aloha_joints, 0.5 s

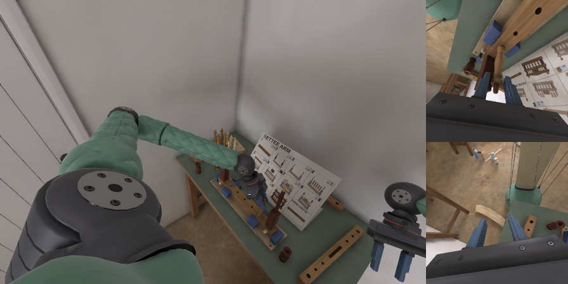R joints 87 34 -108 106 113 -100 47, 590 -131 248, -62 -26 -74, -39 92 0, 46. L joints 52 70 -81 125 73 -44 -19, 577 248 157, 17 -50 -85, 95 32 1, 31. Torso joints 821. Base. Camera 122 68 833, 53 59 -62, 74 -67 -1
[0.899, 1.220, -1.413, 2.184, 1.271, -0.774, -0.335, 0.28, 1.513, 0.601, -1.888, 1.843, 1.966, -1.741, 0.828, 0.41, 0.821, 0.000, 0.000, 0.000]

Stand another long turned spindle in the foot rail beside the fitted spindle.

[0.932, 1.272, -1.380, 2.203, 1.353, -0.812, -0.367, 0.28, 1.513, 0.601, -1.888, 1.842, 1.966, -1.741, 0.828, 0.41, 0.821, 0.000, 0.000, 0.000]
